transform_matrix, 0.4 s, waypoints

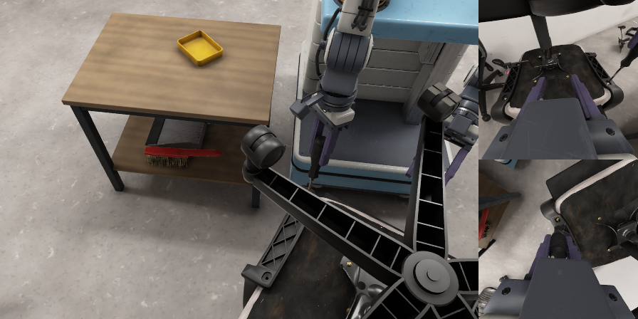R 653 -254 661, 13 -3 -99, 82 56 9, 27. L 679 -38 650, 79 -45 -42, -49 -87 0, 50. Camera 1136 -346 1288, -58 -9 -81, -14 99 -1
right matrix: -0.557 0.821 0.126 0.653 0.825 0.564 -0.028 -0.254 -0.094 0.089 -0.992 0.661; gripper: 0.027
left matrix: 0.361 -0.491 0.793 0.679 -0.205 -0.871 -0.446 -0.038 0.910 -0.001 -0.415 0.650; gripper: 0.050

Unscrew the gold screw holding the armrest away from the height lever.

right matrix: 0.361 0.925 0.119 0.653 0.932 -0.361 -0.021 -0.253 0.023 0.119 -0.993 0.659; gripper: 0.000
left matrix: 0.361 -0.491 0.793 0.679 -0.205 -0.871 -0.446 -0.039 0.910 -0.001 -0.415 0.650
